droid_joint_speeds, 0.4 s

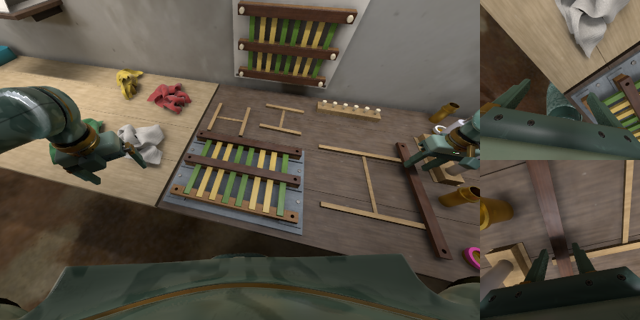R joints 55 79 -60 70 114 -90 -148, 414 -621 46, 0 1 -100, 27 96 1, 46. L joints 66 74 -62 129 118 -113 113, 376 323 128, 0 0 -100, 39 -92 0, 110. Torso joints 296. Base. Camera 152 -2 518, 54 -2 -84, -3 -100 0

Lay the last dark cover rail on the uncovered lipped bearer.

[-0.06, -0.06, -0.01, -0.07, -0.05, 0.11, -0.07, 0.58, 0.00, 0.00, 0.00, 0.00, 0.00, 0.00, 0.00, 0.00, 0.000, 0.000, 0.000, 0.000]
